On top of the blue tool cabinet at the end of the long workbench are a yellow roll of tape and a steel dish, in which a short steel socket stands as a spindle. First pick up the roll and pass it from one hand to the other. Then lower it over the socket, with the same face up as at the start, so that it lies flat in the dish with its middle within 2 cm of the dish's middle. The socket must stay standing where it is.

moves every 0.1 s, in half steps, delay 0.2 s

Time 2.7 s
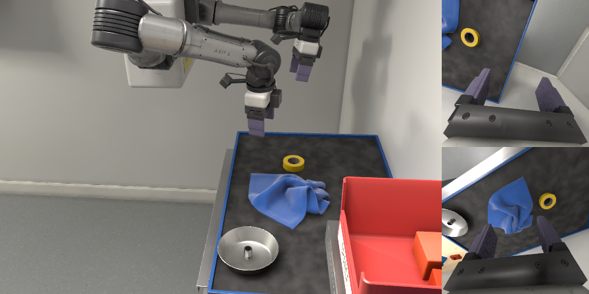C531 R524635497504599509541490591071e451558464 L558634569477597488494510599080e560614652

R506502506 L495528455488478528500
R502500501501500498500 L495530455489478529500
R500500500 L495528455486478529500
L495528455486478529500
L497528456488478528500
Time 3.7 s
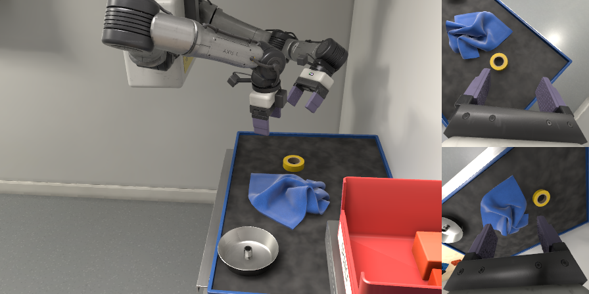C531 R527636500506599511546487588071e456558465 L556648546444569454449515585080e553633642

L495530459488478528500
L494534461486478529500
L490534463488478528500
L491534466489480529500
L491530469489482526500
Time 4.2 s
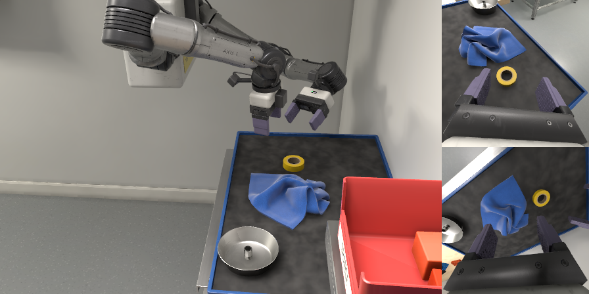C531 R527636501506599511546487588071e456558465 L554656535439547436431509572080e546644637

L494524475492484521500
L495518485494488513500
L498510492
L499502497499498502500
hold
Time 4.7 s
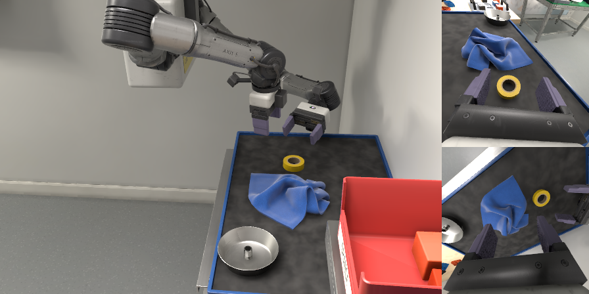C531 R527636501506599511546487588071e456558465 L552663529442531425421500561080e539654634

hold
L497514493
L492530486
L489548476
L488556474500500500492e485504472
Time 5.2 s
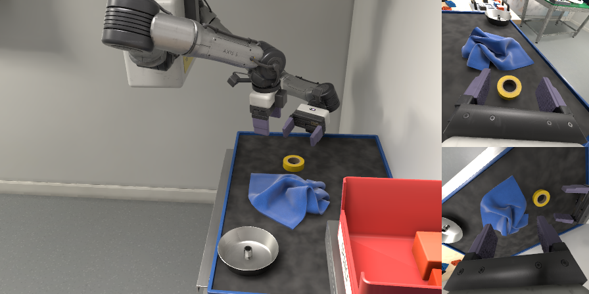C531 R527636501506599512546487588071e456558465 L552664528442531425421500561080e538654633

L487550475
L489538484
L490526489
L495520492
L498510496
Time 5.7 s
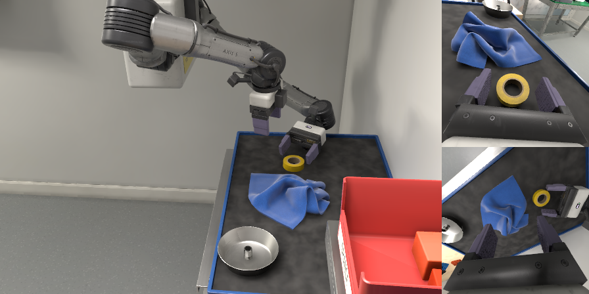C531 R527636500506599511546487588071e456558465 L549676522442531425421500561074e534656627

hold
L500500500
L500500500500500500460
L500500500500500500460
L500500500500500500460
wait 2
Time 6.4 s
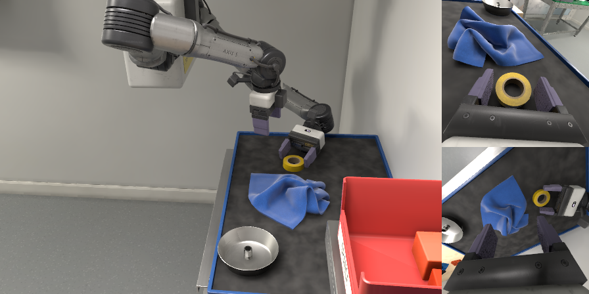C531 R527636500506599512546487588071e456558465 L548678521442531425421500561072e533656626

L500500500500500500460
L500500500500500500490
L500500500500500500490
L500500500500500500490
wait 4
R515508510 L500482500
R536520522 L498462499500498500500
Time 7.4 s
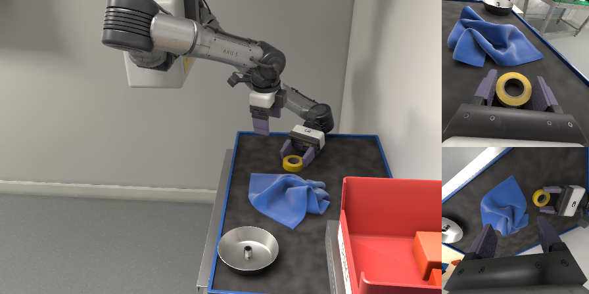C531 R527636501506599512546487588071e456558465 L548678522442531425421500561061e533656626

R558532539 L501436498500492500500
R573540550 L503420499500484500500
R572542559 L503412499500480500500
R562538562 L501414498499482502500
R542526554 L499432497497486501500e521484520
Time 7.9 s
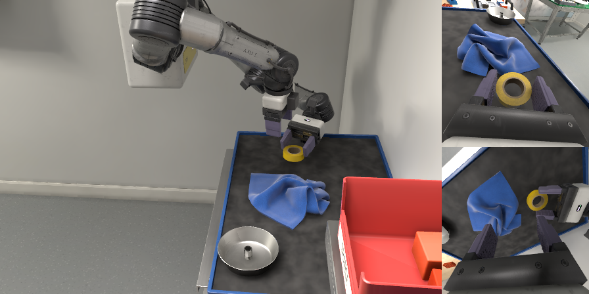C531 R538642507506599511546487588071e472555468 L548666521446531422418500557061e536655630

R525514539 L499454497497490501500
R511504521 L500476500500494500500
hold
R500500500
hold
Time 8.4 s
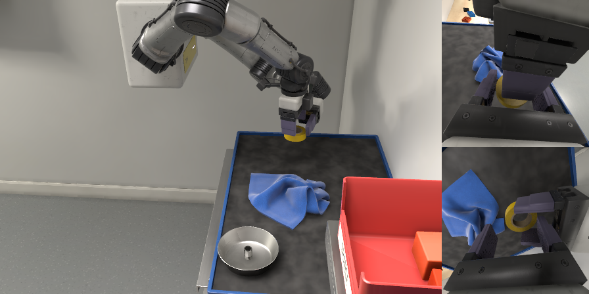C531 R547648519506599511546487588071e491553477 L548651521456531416412500547061e540652634

hold
hold
R506512506502500501500
R512522515503500499500
R511528516503500499500
R505526510503500499500
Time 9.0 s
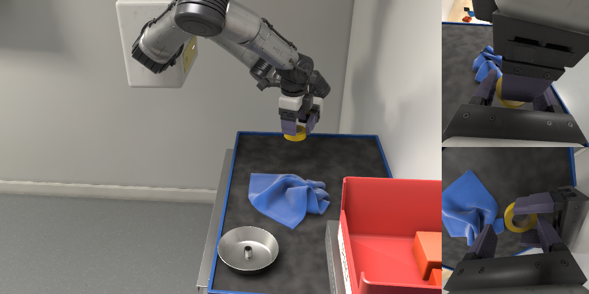C531 R548649519506599512546487588071e491554477 L548651521456531416412500547061e540652635

R502524504
R502522501
hold
hold
R500500500
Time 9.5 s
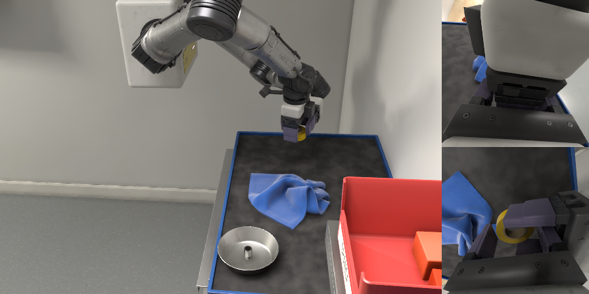C531 R550655522506599514546485587071e497556478 L548651521456531416412500547061e540652635

R500500500500500500460
R499500502500500500460
R500500500500500500460
R500500500
R500500500500500500460
R500500500500500500490
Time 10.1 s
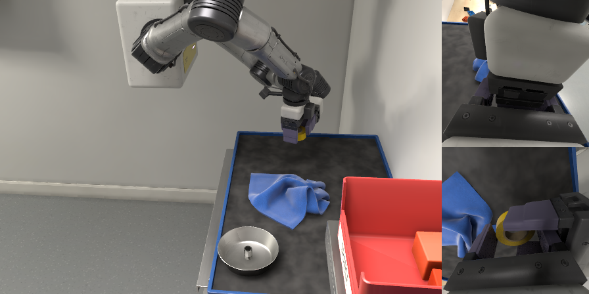C531 R549656522506599514546485587065e497557478 L548651521456531416412500547061e540652635

R500500500500500500490
R500500500500500500490
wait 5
L500500500500500500514
L500500500500500500512
hold
hold
hold
hold
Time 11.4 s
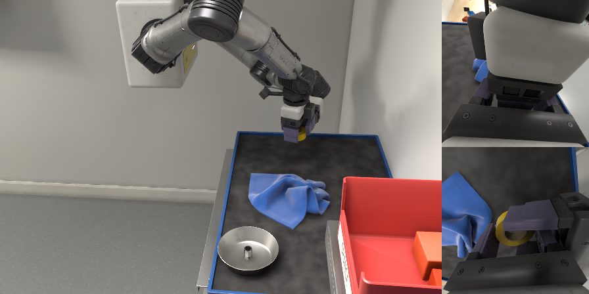C531 R549656522506599514546485587062e497557478 L548651521456531416412500547065e540652634

R495500492 L505500508500500500521
R489500479 L511500521
R478500456 L521500539
R470500432 L527500552
R463500411 L528500553
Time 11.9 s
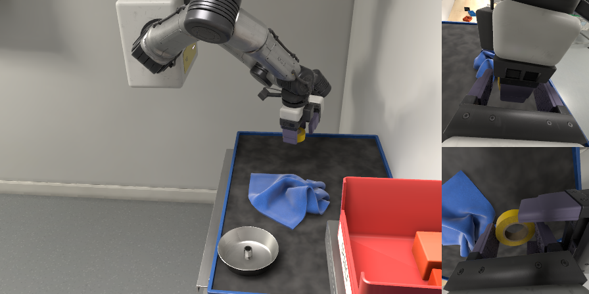C531 R548656519506599514546485587062e496557477 L550651524456531416412500547073e540653636

R461502400e410528451 L523500543
R458502396 L515500526
R458500394
R456500393
R458502394e413540474
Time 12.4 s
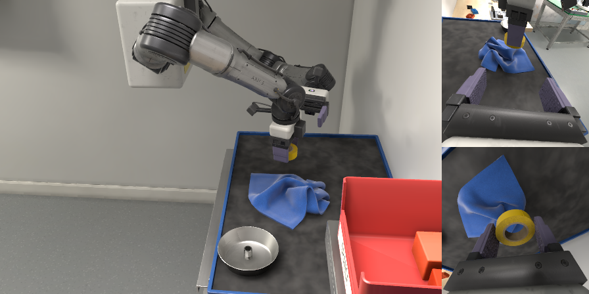C531 R538656496506599514546484587062e475564465 L556651534456531416411500546094e542654645

R460504395e423532483 L500500500
R460502395e437518491
R458500394497500501500e447506498
R457500391e458494502
R457500391e467494503
